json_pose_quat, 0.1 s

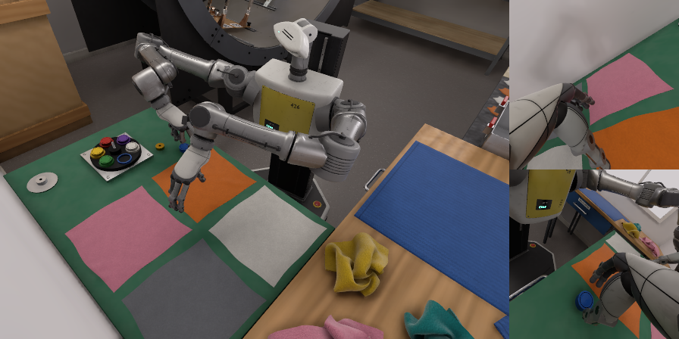R 421 -257 865, 0 0 -100, 0 100 0, 51, tips 13 17 134, 25 84 136, 6 84 135, -11 43 71. L 623 -72 905, 0 0 -100, -100 0 0, 104, tips 9 10 133, 25 -112 135, 7 -113 135, -11 -113 131. Base. Camera 1041 351 1593, -62 -32 -71, -50 86 6
{"right": {"position": [0.421, -0.257, 0.865], "rotation": [0.001, -0.002, -1.000, -0.001], "gripper": 0.051, "thumb": [0.013, 0.017, 0.134], "index": [0.025, 0.084, 0.136], "middle": [0.006, 0.084, 0.135], "ring": [-0.011, 0.043, 0.071]}, "left": {"position": [0.623, -0.072, 0.905], "rotation": [0.000, 0.707, -0.707, -0.001], "gripper": 0.104, "thumb": [0.009, 0.010, 0.133], "index": [0.025, -0.112, 0.135], "middle": [0.007, -0.113, 0.135], "ring": [-0.011, -0.113, 0.131]}, "base": [0.000, 0.000, 0.000]}

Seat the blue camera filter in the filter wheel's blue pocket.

{"right": {"position": [0.421, -0.256, 0.862]}, "left": {"position": [0.624, -0.072, 0.905]}}
